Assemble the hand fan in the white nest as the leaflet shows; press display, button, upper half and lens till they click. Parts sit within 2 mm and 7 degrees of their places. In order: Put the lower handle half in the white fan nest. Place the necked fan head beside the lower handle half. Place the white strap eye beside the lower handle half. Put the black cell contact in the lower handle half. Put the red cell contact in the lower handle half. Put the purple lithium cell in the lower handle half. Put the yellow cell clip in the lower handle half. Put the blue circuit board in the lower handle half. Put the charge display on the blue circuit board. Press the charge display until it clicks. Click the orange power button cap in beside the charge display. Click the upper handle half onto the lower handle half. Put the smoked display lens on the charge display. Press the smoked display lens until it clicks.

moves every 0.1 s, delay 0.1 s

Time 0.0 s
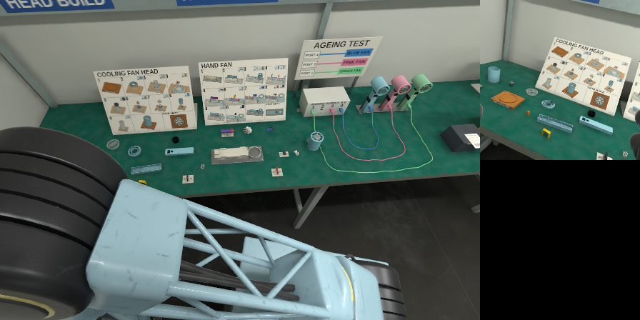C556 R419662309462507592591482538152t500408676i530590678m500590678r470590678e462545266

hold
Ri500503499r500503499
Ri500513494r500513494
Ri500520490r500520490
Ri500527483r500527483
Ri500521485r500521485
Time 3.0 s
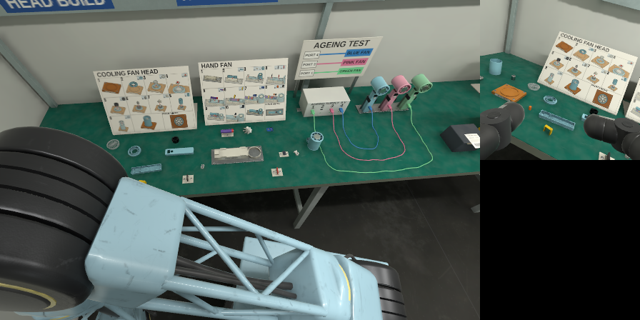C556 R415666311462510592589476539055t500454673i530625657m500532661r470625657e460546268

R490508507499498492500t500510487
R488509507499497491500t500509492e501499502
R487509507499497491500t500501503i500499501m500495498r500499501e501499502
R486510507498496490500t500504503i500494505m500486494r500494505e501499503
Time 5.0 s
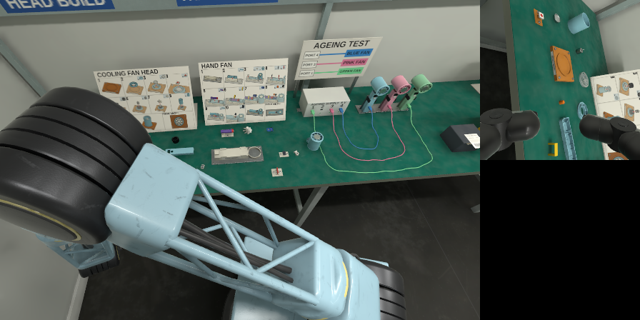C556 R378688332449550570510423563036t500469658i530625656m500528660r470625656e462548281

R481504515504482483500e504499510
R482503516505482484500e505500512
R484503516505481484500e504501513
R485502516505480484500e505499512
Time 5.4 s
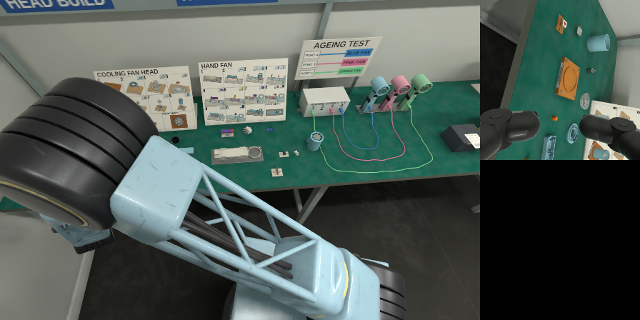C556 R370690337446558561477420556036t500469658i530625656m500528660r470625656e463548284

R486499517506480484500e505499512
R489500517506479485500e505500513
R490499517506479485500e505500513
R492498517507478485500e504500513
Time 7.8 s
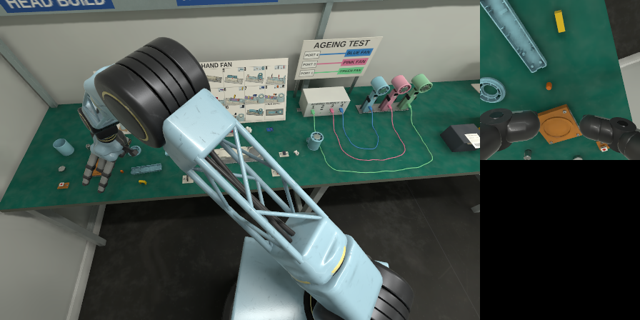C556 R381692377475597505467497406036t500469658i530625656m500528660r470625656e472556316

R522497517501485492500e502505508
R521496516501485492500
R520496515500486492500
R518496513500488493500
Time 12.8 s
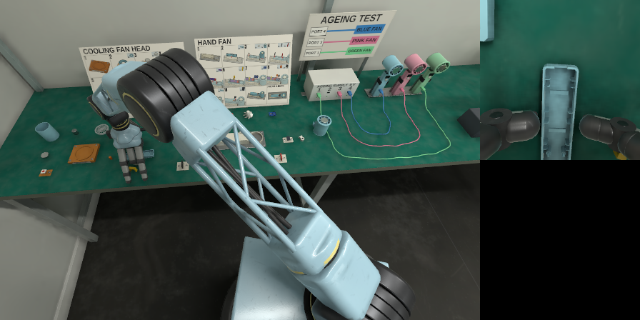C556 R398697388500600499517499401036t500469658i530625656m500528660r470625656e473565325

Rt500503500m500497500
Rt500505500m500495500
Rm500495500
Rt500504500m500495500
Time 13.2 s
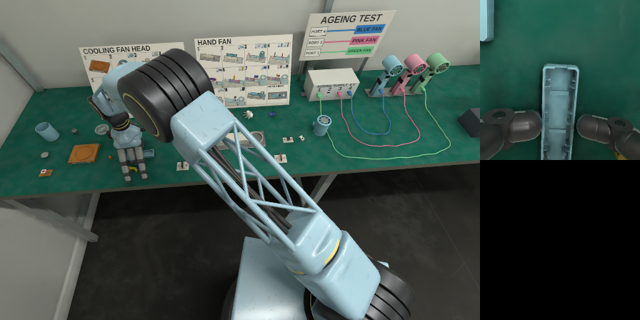C556 R398697388500600499517499401028t500473658i530625656m500524660r470625656e473565325

Rt500503500m500495500
Rt500503500m500495500
Rt500499499i500499501m500499499r500499501
Rt500501498i500495504m500496497r500495504
Ri500493506m500495497r500493506
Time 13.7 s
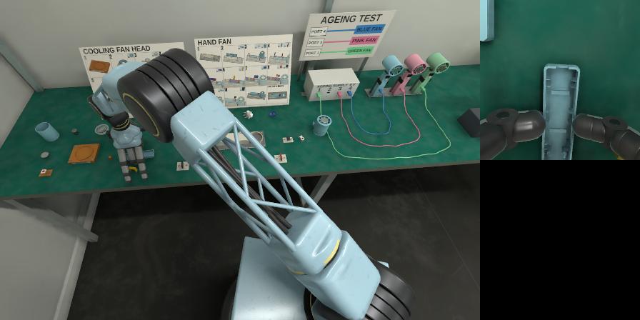C556 R398697388500600499517499401024t500474659i530625656m500521661r470625656e473565325

Rt500503498i500492506m500495498r500492506
Ri500492506r500492506
Rt500504499i500492506r500492506
Ri500492505r500492505
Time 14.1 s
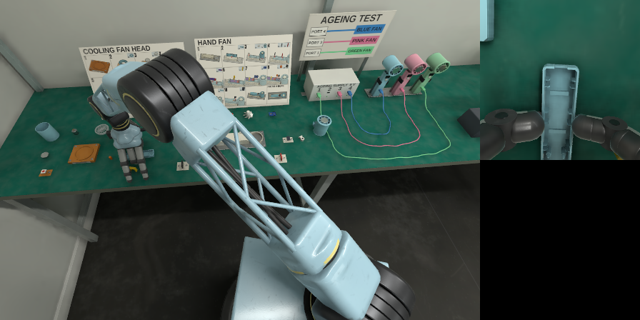C556 R398697388500600499517499401024t500474658i530616664m500521660r470616664e473565325

Ri500492505r500492505
R500498500i500492505r500492505
R500495500
R500490500500501500500i500494504r500494504
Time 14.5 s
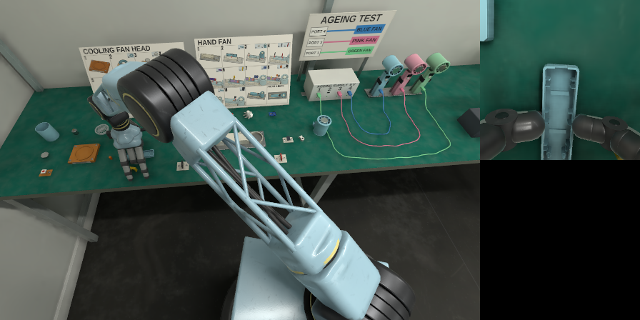C556 R398697388500600499517499401024t500474658i530606670m500521660r470606670e473565325

R501486500500502501500
R501484500501505502500
R502484500503509503500
R503483499504513505500
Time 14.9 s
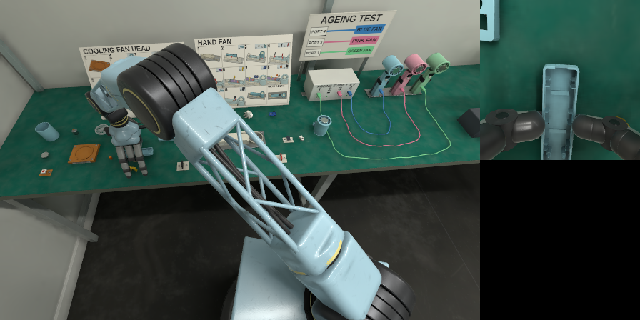C556 R398692388499600500514500401024t500474658i530601674m500521660r470601674e474562324

R503480499504516506500e506477483
R506479500504518507500
R507479500503518507500
R511479501503519507500
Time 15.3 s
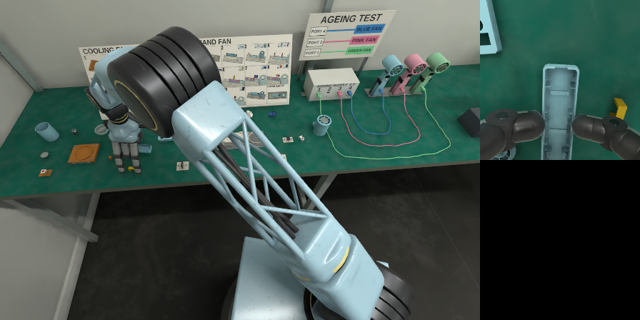C556 R399685388492599506492506400024t500474658i530600674m500521660r470600674e477553318

R513480501503519507500
R515483502503519507500
R518486503502518508500
R521489504502518508500
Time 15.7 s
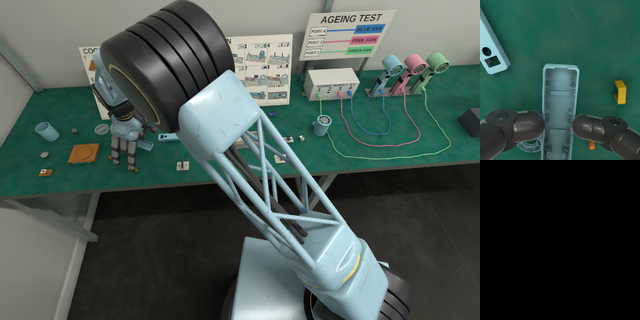C556 R404677389484598514465507406024t500474658i530600674m500521660r470600674e482543312

R522491504501519508500
R522494503500519507500e510485488
R524497504500519507500
R524499504500519507500
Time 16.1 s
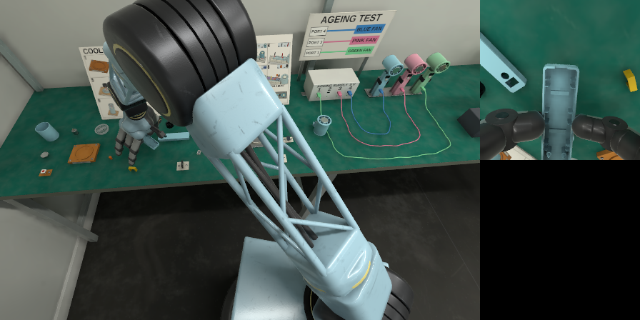C556 R412673390478595520441504419024t500474658i530600674m500521660r470600674e487536308

R525500504499519507500
R524500504498519507500
R524500504497519506500
R525500505496519504500
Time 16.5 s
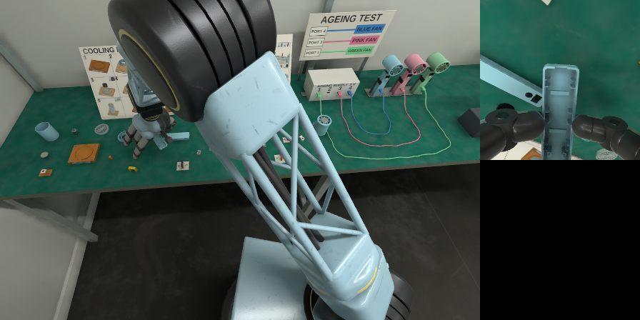C556 R422673392475593525422496438024t500474658i530600674m500521660r470600674e492531306

R525499506496519504500
R524500505496519504500
R524500505496519504500e502496496
R525500505495520504500e501497496
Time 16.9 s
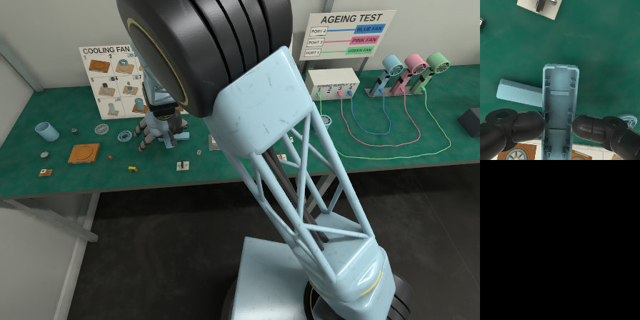C556 R432673394476593527409487461024t500474658i530600674m500521660r470600674e494529305

R524499505495520504500e503497496
R525500504496520504500e504497497
R524500505496519504500e503497498
R524500505496519505500e503497498
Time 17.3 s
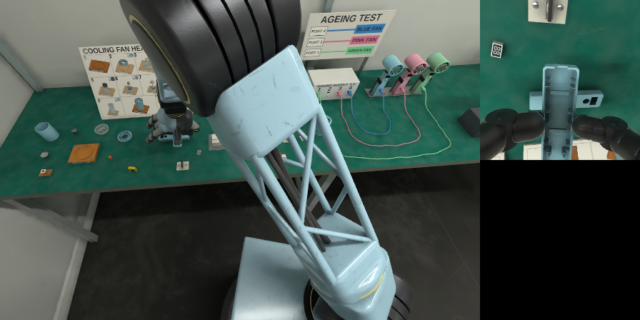C556 R442673396478593528403480489024t500474658i530600674m500521660r470600674e496527303

R524500505496519505500
R524500504496520504500
R524499505496520504500
R524500505496519504500
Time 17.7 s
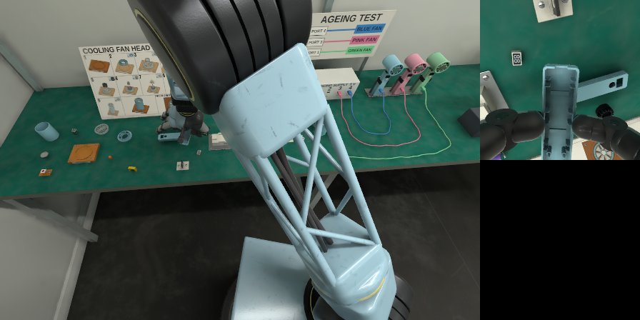C556 R453673399480594529406473521024t500474658i530600674m500521660r470600674e497526302

R525500506495519504500
R524500505494519503500
R524500505493520501500
R523500505493519500500e488505497
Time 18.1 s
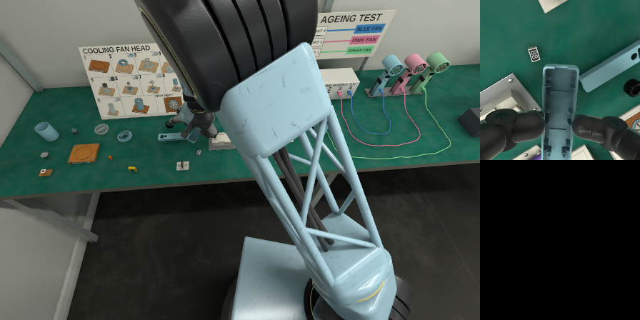C556 R461673401481594528415471544024t500474658i530600674m500521660r470600674e498526303

R523499505493519500500e487506499
R523499506493519500500e488507500
R523499506493519500500e489508502
R523501506493519500500e489510504
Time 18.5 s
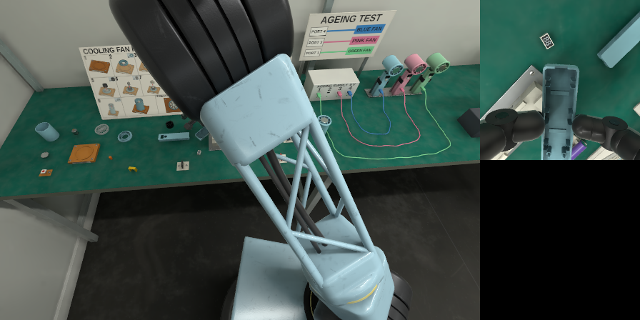C556 R472673403488597522433476570024t500474658i530600674m500521660r470600674e493529303

R522502505493519499500
R522503505493519499500
R521504505493519498500
R522506506492520498500
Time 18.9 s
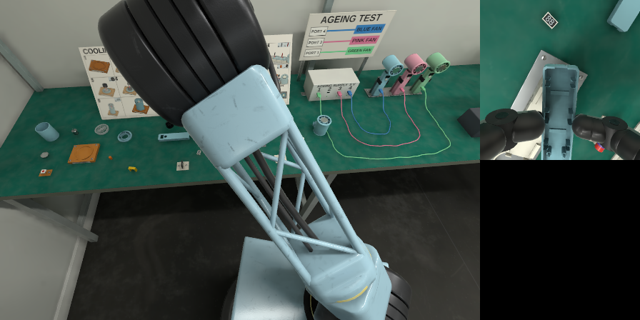C556 R480674405493599516451483586024t500474658i530600674m500521660r470600674e490532304

R520509505493519498500
R517512504494518498500
R513513503494516498500e487519512
R507513502495513498500e487518510
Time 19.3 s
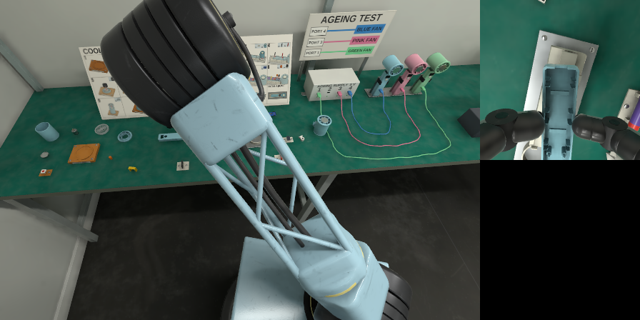C557 R488677406498600507476493597024t500474658i530600674m500521660r470600674e485538309

R504513502496510499500e489515508
R501511500498506499500
R501509500499503500500
R500507500500501500500
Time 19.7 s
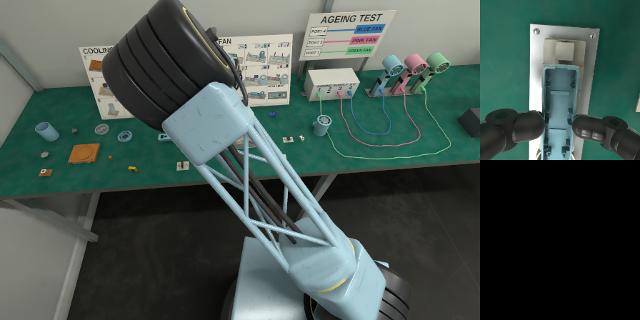C556 R490682407501600501491499600024t500474658i530600674m500521660r470600674e481545313

R501504500
R500502500
hold
hold
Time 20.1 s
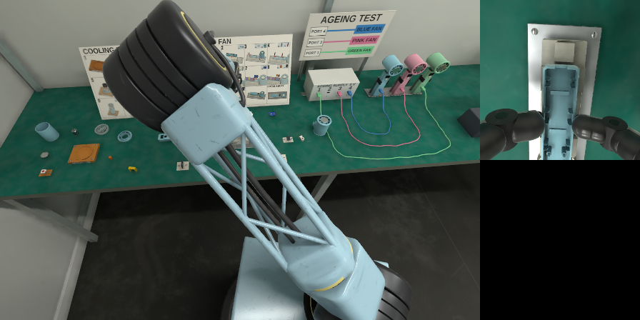C556 R490684407501600501492499600024t500474658i530600674m500521660r470600674e480546314

hold
R501502501499500500500
R501504502
R501505502499500500500
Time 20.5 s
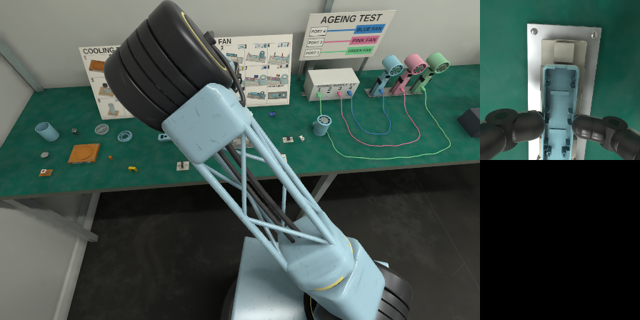C556 R490685407501600501492500600024t500474658i530600674m500521660r470600674e480546314

R501505501
R501505500
R500506500
R500506500
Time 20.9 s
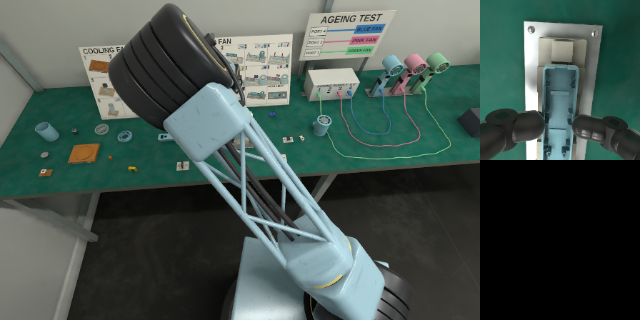C556 R490687408501600500492500600024t500474658i530600674m500521660r470600674e480547316

R500506500
R500505500
R500504499
R500503499
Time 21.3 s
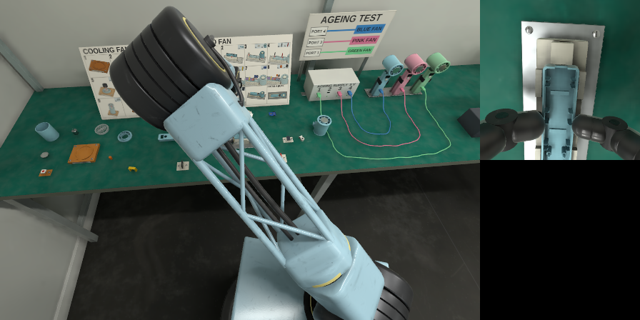C556 R490690408501600500492500600024t500474658i530600674m500521660r470600674e480549317

hold
R500501500
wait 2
Rt500502499m500497499
Rt500501500m500499500
Rt500499500m500501500
hold
Rt500498500m500502500
Rt500498500m500502500
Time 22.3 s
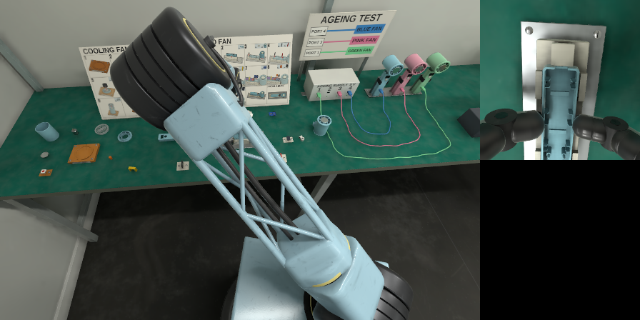C556 R490690408501600500491500600026t500473658i530600674m500522660r470600674e480549317

Rt500496500m500504500
Rt500498500i500510494r500510494
Rt500499500i500516490r500516490
Ri500516489r500516489
Ri500514490r500514490
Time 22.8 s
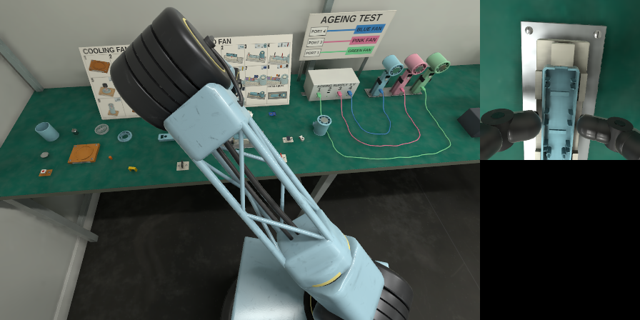C556 R490690408501600500491500600032t500471658i530609669m500526660r470609669e480549317

Rt500501500i500509493r500509493
Ri500506495r500506495
hold
hold
